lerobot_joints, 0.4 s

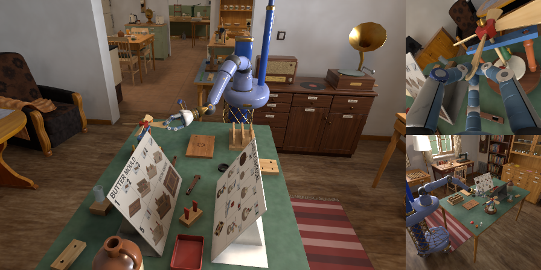R joints 14 69 -11 66 -114 42 -61, 712 -419 197, 48 -85 -21, -46 -4 -88, 1, tips 0 -10 147, 7 4 146, -6 4 146. Torso joints 570. Base. Camera 1866 -123 801, -87 -8 -49, -9 100 1
{"j1.pos": 14.5, "j2.pos": 69.1, "j3.pos": -11.4, "j4.pos": 66.0, "j5.pos": -114.0, "j6.pos": 41.5, "j7.pos": -61.1, "grip.pos": 1, "thumb_x.pos": 0.0, "thumb_y.pos": -10.0, "thumb_z.pos": 147.2, "index_x.pos": 6.5, "index_y.pos": 4.2, "index_z.pos": 145.8, "middle_x.pos": -5.8, "middle_y.pos": 4.5, "middle_z.pos": 145.9, "t1.pos": 569.8, "forward.pos": 0.0, "left.pos": 0.0, "turn_left.pos": 0.0}

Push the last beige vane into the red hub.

{"j1.pos": 14.8, "j2.pos": 69.1, "j3.pos": -11.4, "j4.pos": 65.6, "j5.pos": -113.8, "j6.pos": 41.0, "j7.pos": -61.5, "grip.pos": 0, "thumb_x.pos": 0.0, "thumb_y.pos": 6.8, "thumb_z.pos": 137.8, "index_x.pos": -0.7, "index_y.pos": -8.6, "index_z.pos": 138.1, "middle_x.pos": 1.1, "middle_y.pos": -8.6, "middle_z.pos": 138.9, "t1.pos": 569.8, "forward.pos": 0.0, "left.pos": 0.0, "turn_left.pos": 0.0}
